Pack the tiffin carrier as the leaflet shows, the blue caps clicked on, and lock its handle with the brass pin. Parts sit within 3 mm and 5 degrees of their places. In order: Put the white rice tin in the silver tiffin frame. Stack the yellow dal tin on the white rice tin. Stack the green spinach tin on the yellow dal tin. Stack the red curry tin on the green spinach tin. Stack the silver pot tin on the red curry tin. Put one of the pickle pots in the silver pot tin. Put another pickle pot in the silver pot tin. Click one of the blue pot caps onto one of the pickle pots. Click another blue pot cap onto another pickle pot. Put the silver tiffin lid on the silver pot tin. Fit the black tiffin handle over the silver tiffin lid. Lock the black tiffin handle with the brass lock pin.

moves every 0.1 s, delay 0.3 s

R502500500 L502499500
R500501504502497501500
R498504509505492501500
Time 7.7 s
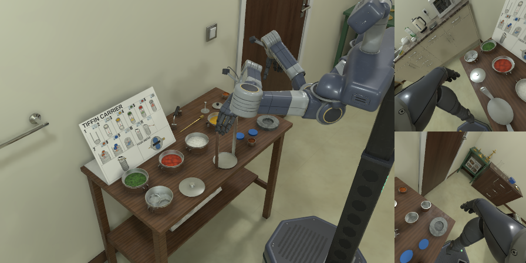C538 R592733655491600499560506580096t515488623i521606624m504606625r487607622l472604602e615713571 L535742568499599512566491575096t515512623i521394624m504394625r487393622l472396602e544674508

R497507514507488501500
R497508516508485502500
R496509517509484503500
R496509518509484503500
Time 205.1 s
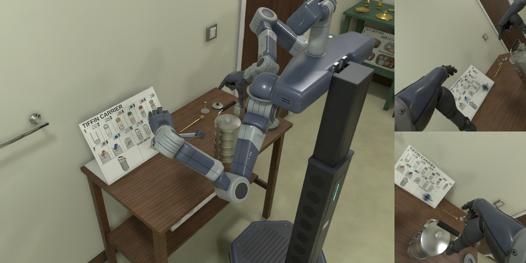C538 R539721589487598515429480568072t515487623i515606624m506543576r490540566l478539560e574663639 L477712512489587549519550415096t515528614i521379615m504378616r487378612l472382591e534737472

R487499539506500507500t500509493i500489495
R483500545507500508500t501511486i500489489
R482499547506499509500t501510485i501488483e526496525
R482499547505499508500t501511489i501490487
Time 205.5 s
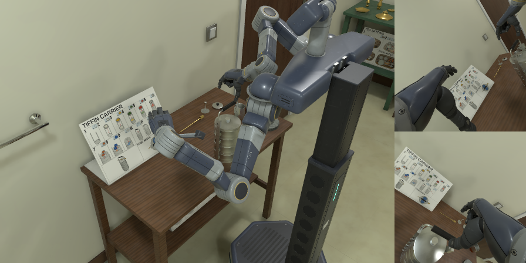C538 R535721598481596519430473566048t515505623i515592625m506543574r490540566l478539560e580662646 L477712512489587549519550415096t515528614i521379615m504378616r487378612l472382591e534737472

R482499547505499507500t500510495i501491494e526511526
R481500548505499506500t500502499i500499498
R481501548504499506500t500503499i500496499m500500498r500500499l501500499
R482505547503500506500t500501500i500496500m500501500r500500501l501500500e523507516
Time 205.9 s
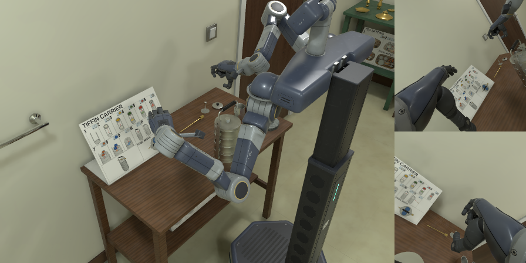C538 R526720619470591528433459563026t516519607i516576608m506543574r490540566l478539560e592663658 L477712512489587549519550415096t515528614i521379615m504378616r487378612l472382591e534737472

R482511546502500504500r500500501e519510514
R484521541500499502500t500502500m500500501e514514512
R486533534497499499500t501503499i501497499m500500499r500500499e508519510
R489542527495499497500t501501500i500499500m500499500r500499500e503524508
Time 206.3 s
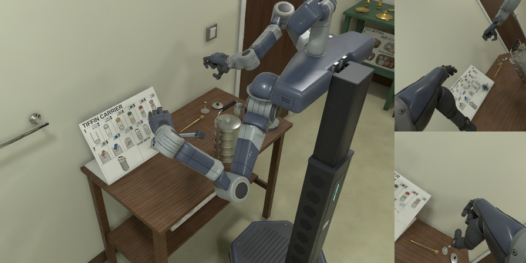C538 R517722641463587533436451560020t516523606i517571607m506544574r490540566l479539559e602667665 L477712512489587549519550415096t515528614i521379615m504378616r487378612l472382591e534737472

R492546520493499495500t500501499i500497499m500500499r500500499l500500499e500526506
R494549515492500494500t500499501i500501501m500500501r500500501l500501500e497526504
R495550514492500494500r500500501l500500501e494525501
R495550514493499493500r500500501l500500501e494524500
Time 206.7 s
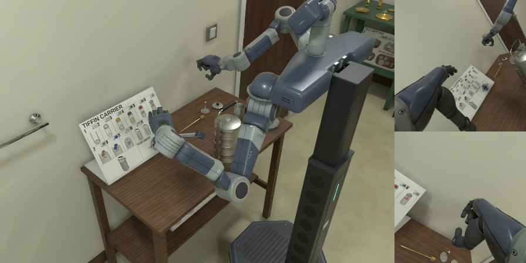C538 R510738655466590528434456561016t517525606i517568607m506543574r490540566l479539560e604677669 L477712512489587549519550415096t515528614i521379615m504378616r487378612l472382591e534737472

R495549514493499493500e493527499
R495549513492500494500r500500499e491525497
R495550514492500494500e490525495
R495549514492500493500e489526493
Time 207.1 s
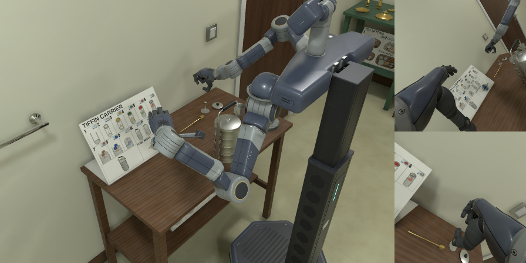C538 R508761661476596517429471565017t517524607i517569608m506544575r490540567l479539560e602688669 L477712512489587549519550415096t515528614i521379615m504378616r487378612l472382591e534737472

R494548514493499493500e486525490
R495549513493499494500e485526488
R496549512493500495500e486529486
R498542509495500496500e486526485
